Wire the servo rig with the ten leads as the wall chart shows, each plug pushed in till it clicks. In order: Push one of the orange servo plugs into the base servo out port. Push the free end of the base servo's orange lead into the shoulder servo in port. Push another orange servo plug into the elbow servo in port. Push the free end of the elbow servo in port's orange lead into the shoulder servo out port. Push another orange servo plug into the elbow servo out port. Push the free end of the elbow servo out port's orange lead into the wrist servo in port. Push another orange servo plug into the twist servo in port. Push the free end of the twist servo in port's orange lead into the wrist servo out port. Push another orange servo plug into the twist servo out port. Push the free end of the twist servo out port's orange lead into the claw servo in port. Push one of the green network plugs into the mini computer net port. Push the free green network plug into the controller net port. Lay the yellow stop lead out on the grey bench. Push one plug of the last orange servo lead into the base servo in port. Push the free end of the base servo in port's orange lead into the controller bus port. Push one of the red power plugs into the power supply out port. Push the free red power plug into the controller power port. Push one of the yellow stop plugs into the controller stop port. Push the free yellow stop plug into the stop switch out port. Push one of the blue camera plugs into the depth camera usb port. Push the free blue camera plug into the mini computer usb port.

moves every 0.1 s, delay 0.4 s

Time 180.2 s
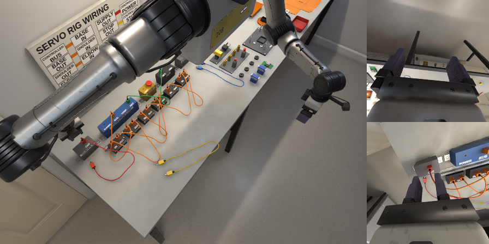C559 R394705360489598517571496570035e418603297 L626706385500600500438500421094e600665462

R505503489507502507500
R504504489507502507500
R503506491507502507500
R504507492507502507500
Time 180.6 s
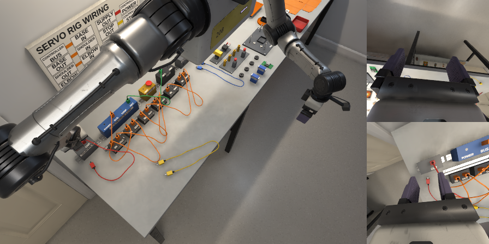C559 R397704352474590535575496566044e424597289 L626706384500600500438500421094e600665462

R504506492507502507500e510510494
R503507493508502508500e511512494
R503510492509502509500
R503510495510503509500
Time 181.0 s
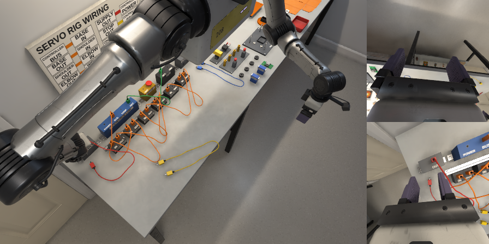C559 R399706347467583544577497563044e427597287 L626706384500600500438500421094e600665462

R504509497510503509500
R503506498509502508500
R502504499506501505500
hold
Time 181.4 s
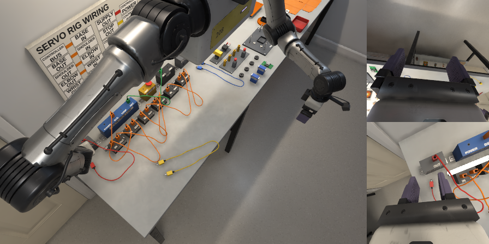C559 R400709344460574554579499561044e431602284 L626706384500600500438500421094e600665462

hold
hold
hold
R500509499505500504481
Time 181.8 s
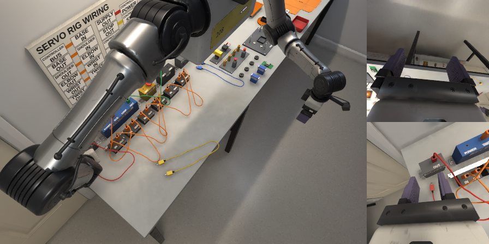C559 R402712343454562564581500558044e433608284 L626706385500600500438500421094e600665462

R500519499510500508500
R502531499513500510500
R502537499513500510500
R501538499509500506500
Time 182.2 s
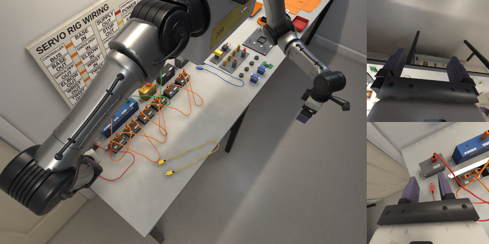C559 R401713343453559566581500558044e434610285 L626706384500600500438500421094e600665462

R501534500
R499528500
R500523500
R500518500
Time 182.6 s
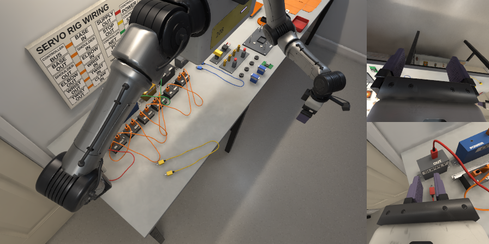C559 R402727342447541575582500558025e441630291 L627706385500600500438500421094e600665462

R500512500
R499506499
hold
hold
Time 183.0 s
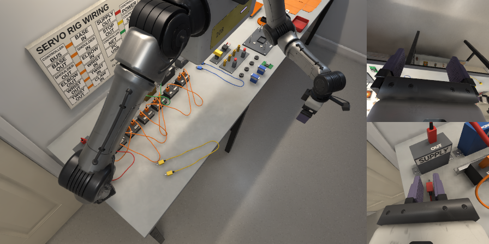C559 R402737343447540575582500558025e443638296 L626706385500600500438500421094e600665462

R500500500499500500475
hold
R500500500500500500500
hold
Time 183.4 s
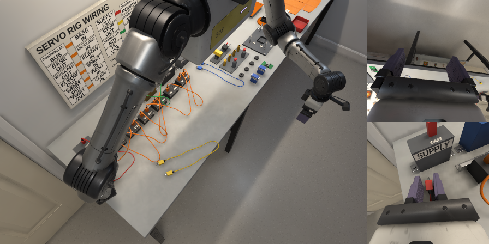C559 R402739343447541574581500558025e444641299 L626706385500600500438500421094e600665462

hold
hold
hold
hold
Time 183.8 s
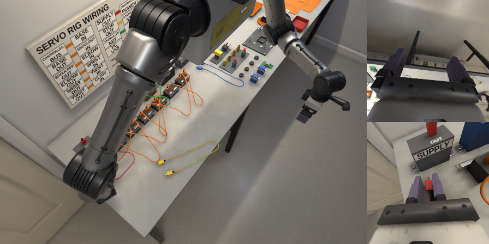C559 R402739342447541574581500558018e444641298 L626706385500600500438500421094e600665462

R500494500498499498500
R499487500496499496500
R497474500492498492500e490464475
R496463501488497489500
R497455501486496487500
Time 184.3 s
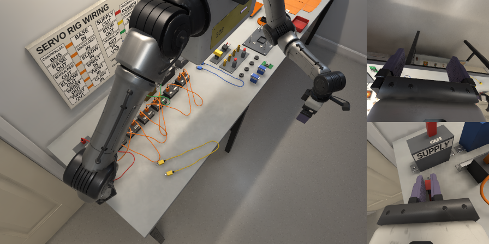C559 R402739343447541574581500558015e444641298 L626706385500600500438500421094e600665462

R498453502487497487500
R499456504488498487500
R499461504489498489500
R499466505490497490500
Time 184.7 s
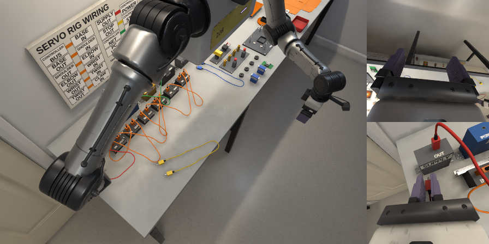C559 R401727343450557565578498562015e440627289 L626706384500600500438500421094e600666462

R502474509492497491500
R503482515493498493500
R504487518493499493500e492491505
R504488519493498493500e492494506
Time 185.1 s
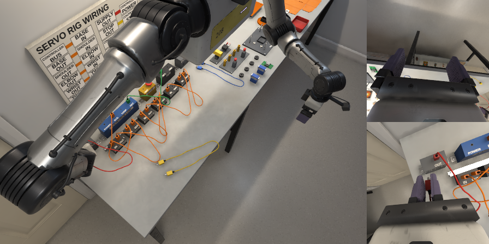C559 R400709344459575551576497565015e432604284 L626706385500600500438500421094e600666462

R504489523492498493500e492500507
R507494529491498491500e490509511
R509497534491498490500
R510500540489497489500
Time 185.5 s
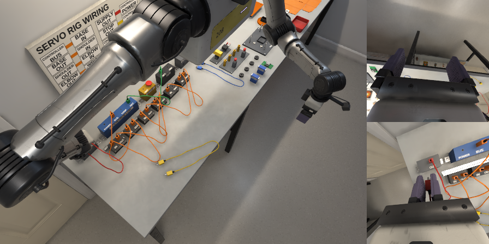C559 R402701351467585541573496569015e427595286 L627706385500600500438500421094e600665462

R512505545487496487500
R512512550486496485500
R512519548485496485500
R509528537485497486500
